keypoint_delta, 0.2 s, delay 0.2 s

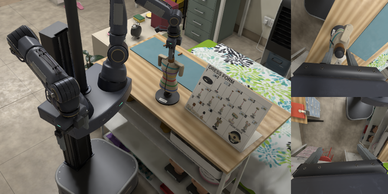R -232 887 744, 0 100 0, 55 0 83, 110. L 170 1004 1429, 0 100 0, 32 0 95, 41. Base. Camera 1320, 2 68 73, 100 -3 0

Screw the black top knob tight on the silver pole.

R500500500500500500500500500 L501500500444499493553499508 B500500500
